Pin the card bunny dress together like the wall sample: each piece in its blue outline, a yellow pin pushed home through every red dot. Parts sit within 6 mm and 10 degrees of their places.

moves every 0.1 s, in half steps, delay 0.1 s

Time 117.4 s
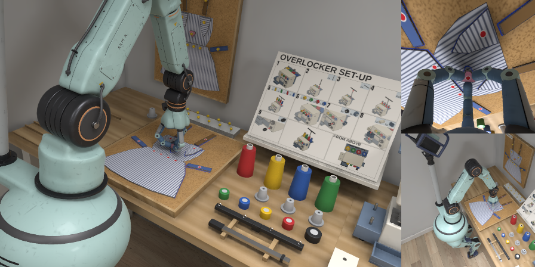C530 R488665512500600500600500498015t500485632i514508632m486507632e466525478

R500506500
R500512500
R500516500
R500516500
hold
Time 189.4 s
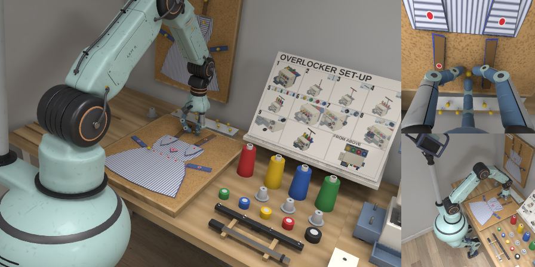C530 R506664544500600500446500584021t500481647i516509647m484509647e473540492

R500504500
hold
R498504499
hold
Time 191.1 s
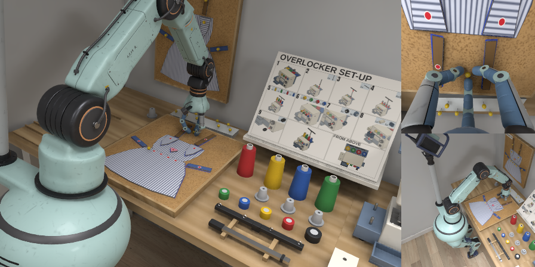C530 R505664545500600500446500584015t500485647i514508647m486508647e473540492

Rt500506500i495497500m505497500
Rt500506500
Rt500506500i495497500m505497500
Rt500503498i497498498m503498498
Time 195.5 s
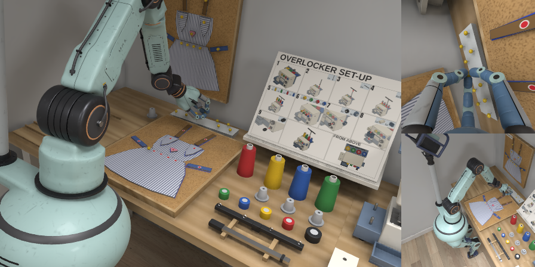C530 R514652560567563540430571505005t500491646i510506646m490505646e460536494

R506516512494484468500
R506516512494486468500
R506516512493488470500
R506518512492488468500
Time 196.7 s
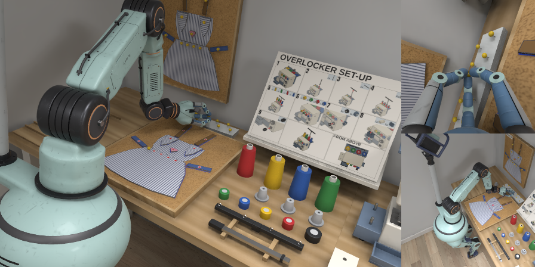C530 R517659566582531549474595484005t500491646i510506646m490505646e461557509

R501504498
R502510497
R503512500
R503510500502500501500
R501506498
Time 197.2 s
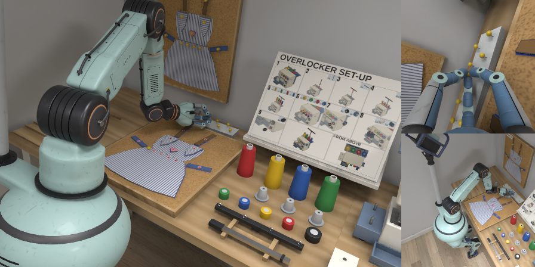C530 R517661565582531549473595484005t500491646i510506646m490505646e461559509

hold
hold
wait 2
R500502500
hold
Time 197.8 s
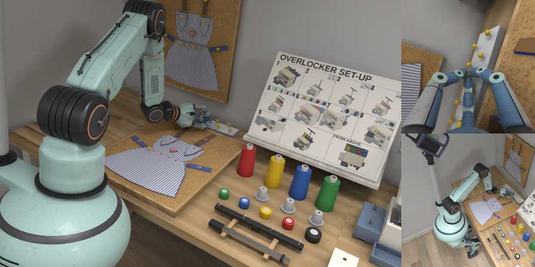C530 R518662565582531549473595485005t500491646i510506646m490505646e461559509

R500502500
hold
R500502500
hold
R499502502
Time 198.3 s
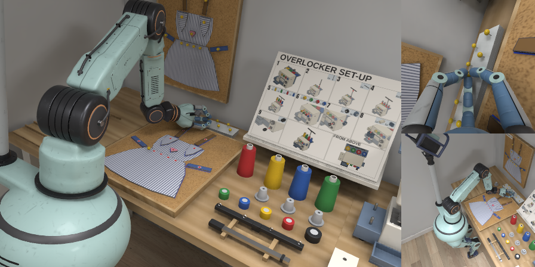C530 R518662565582531549473595485005t500491646i510506646m490505646e461559510

hold
R500502500
hold
hold
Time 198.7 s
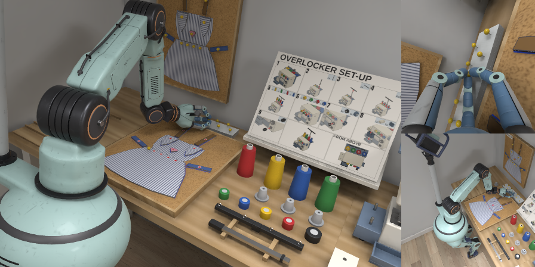C530 R517662565582531549473595485005t500490647i510505646m491505646e461560510

R500500500
R500498500
hold
R498496499
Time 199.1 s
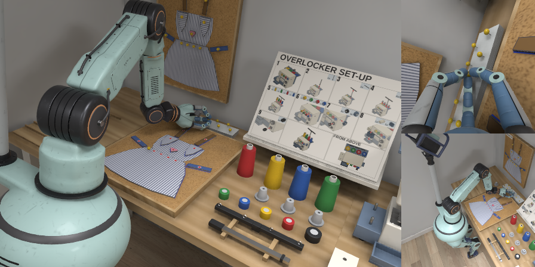C530 R517662565582531549473595485005t500491647i510506646m490505646e461559510

R497496500
hold
hold
R500502500
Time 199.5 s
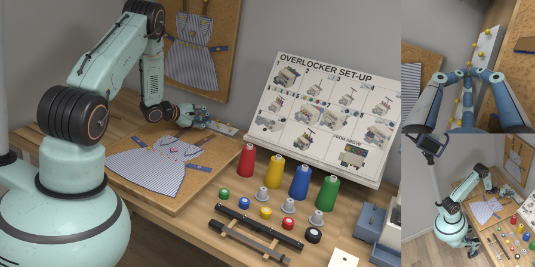C530 R517661565582531549473595485005t500491647i510506646m490505646e461559510

hold
R500502500t500508496m511496494
hold
R500502500
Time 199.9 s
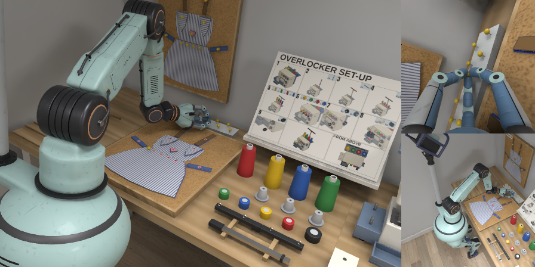C530 R517662565582531549473595485005t500491647i510506646m491506646e461559510

hold
hold
R500502500
R502502501
hold
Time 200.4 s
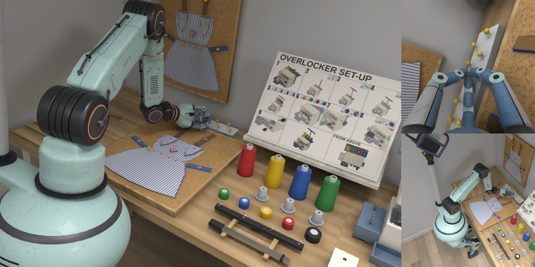C530 R517662565582531549473595485005t500491647i510506646m491506646e461559510

R500502500
R502500501
R503498502
hold
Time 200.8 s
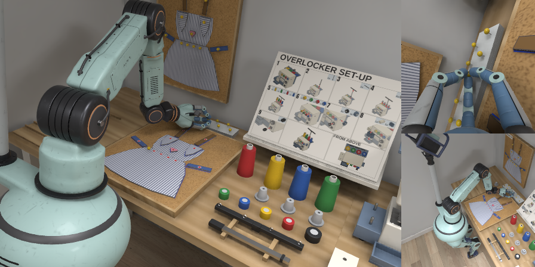C530 R517662565582531549473595485005t500491646i510506646m491506646e461559510

R503496500
Ri489496494m510494494
R501498498
hold
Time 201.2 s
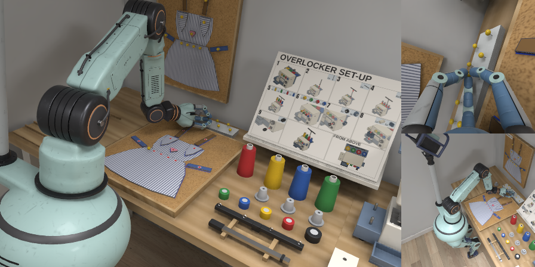C530 R518661565582531549473595485005t500491646i510506646m491506646e462559509

R500502500
hold
R500502500
R500502500
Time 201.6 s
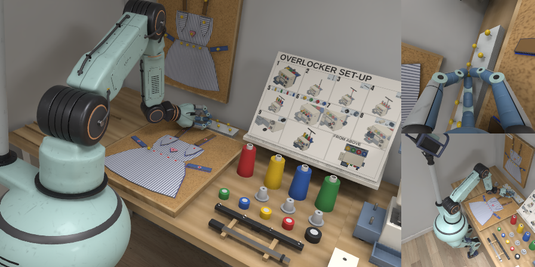C530 R518662565582531549473595485005t500491646i510506646m490505646e462559510

hold
R500502500
R500502500
R500502500
hold
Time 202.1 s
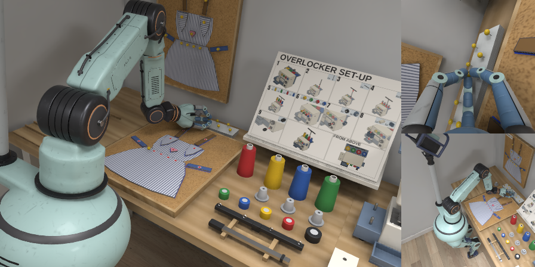C530 R518662565582531549473595485005t500491647i509506646m490505646e462560510

hold
R497498498
R498498496
hold
R500496500
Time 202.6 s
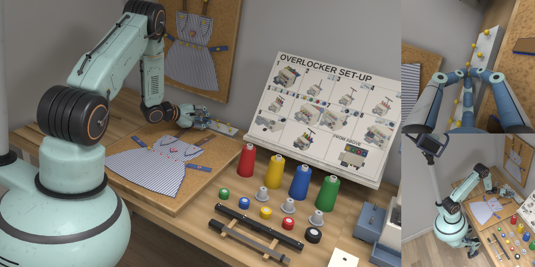C530 R518662565582531549473595485005t500491646i509506646m490505646e462559510

R497496500
hold
R500502500
Ri490494494m511496494
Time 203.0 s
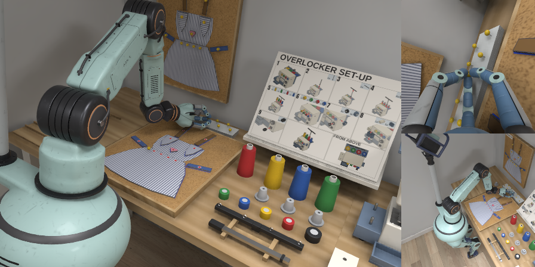C530 R517661565582531549473595485005t500491646i509506646m490505646e461559509

R500502500
R500502500
R500502500
R500502500
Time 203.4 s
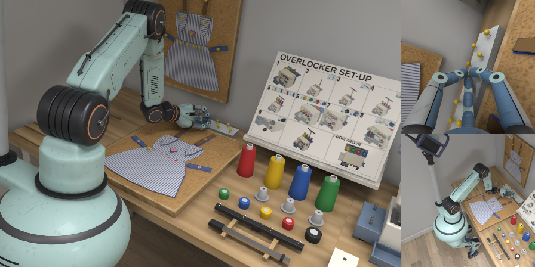C530 R517662565582531549473595485005t500491646i510506646m491506646e461559510

R500502500
R500502500
hold
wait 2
R498498499
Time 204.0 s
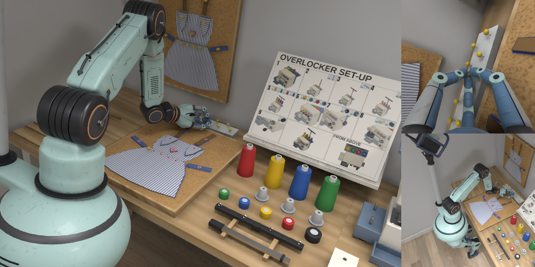C530 R517662565582531549473595485005t500491647i510506646m491506646e461559510

R497498500
R498498503
R499496504
hold
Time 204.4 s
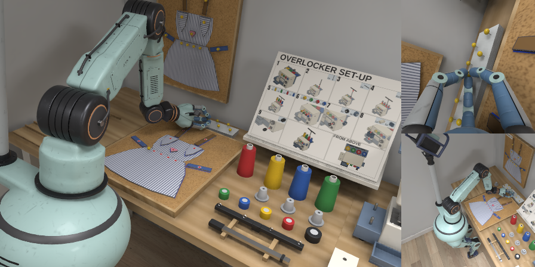C530 R517662565582531549473595485005t500491646i510506646m491506646e461559510

R500500500i489496495m510495495
hold
R500502500
R500502500
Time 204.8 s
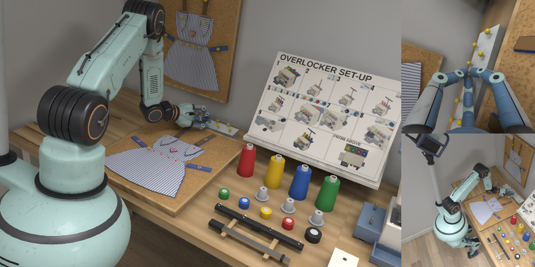C530 R517662565582531549473595485005t500491646i510506647m490506647e461559510

R500502500
R500502500
hold
hold
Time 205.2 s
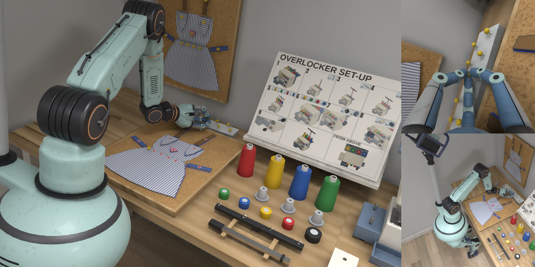C530 R517662565582531549473595485005t500491646i510506647m490506647e461559510

R500502500
hold
R500502500
hold
R500504500
hold
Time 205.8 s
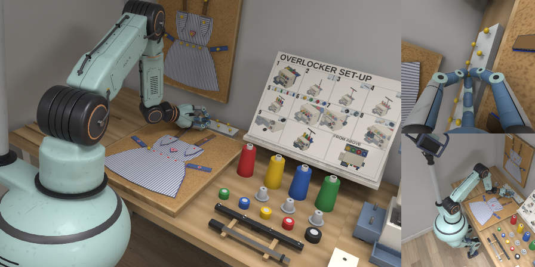C530 R517662565582531549473595485005t500491646i509506647m490506647e461560510

R500502500
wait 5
R500500500
hold
Ri490495494m511496494
R502500501
R500498500
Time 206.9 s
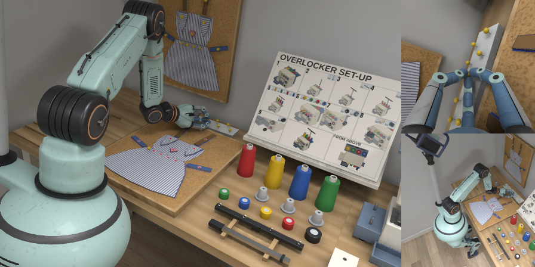C530 R517662565582531549473595485005t500491646i509506646m490506646e461560510

R500498497
R498496499501500498500
R499496502
hold
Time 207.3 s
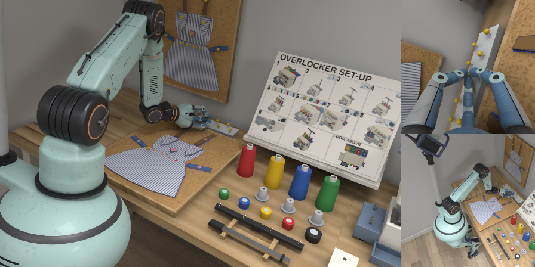C530 R517662565582530549474595485005t500491646i510506646m491506646e461559510

hold
R500502500
hold
R500502500
hold
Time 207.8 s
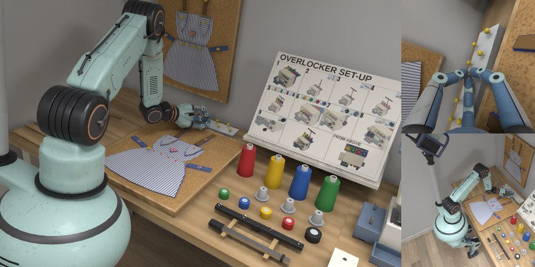C530 R517662565582530549474595485005t500491646i510506646m491506646e461560510

R500502500
hold
R500502500
hold
R500502500
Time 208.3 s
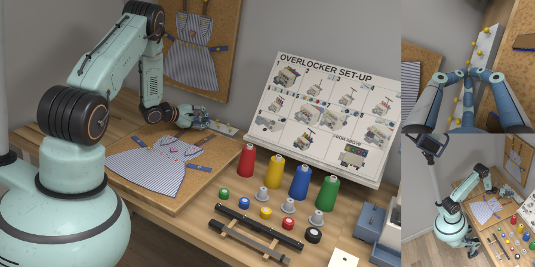C530 R517663565582530549474595485005t500491646i510506646m491506646e461560510

hold
R500502500
R500502500
R500502500
R500504500
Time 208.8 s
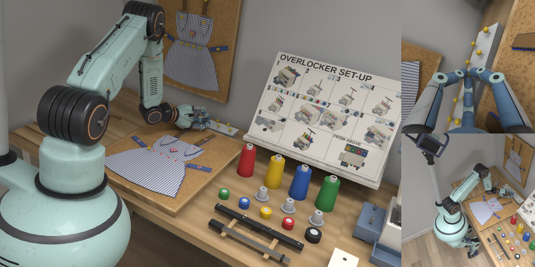C530 R517663565582530549474595485005t500491646i510506646m491506646e461560510

hold
R500502500
R500502500
R500504500
R500504500
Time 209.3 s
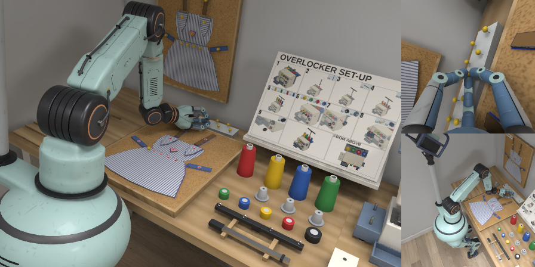C530 R517664565582530549474595485005t500491646i510506646m491506646e461561511

R500504500
hold
R500504500497500500500
R500502500t500507496i489496494m510494494
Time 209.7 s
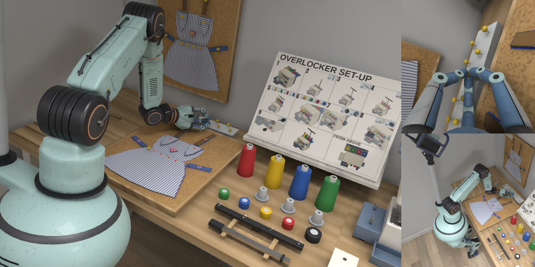C530 R516664565582530549474595485005t500491646i510505646m491506646e461561511

R500502500496500502500
hold
R500500500497500500500
hold
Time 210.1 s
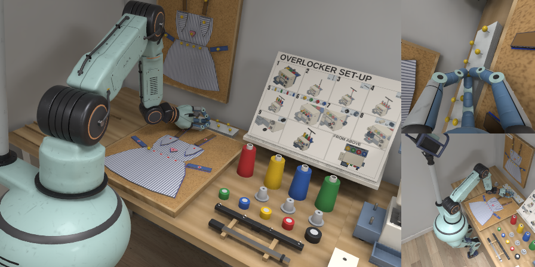C530 R516664565582532548473595482005t500491646i510505646m490505646e461560510

hold
hold
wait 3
R500498500
hold
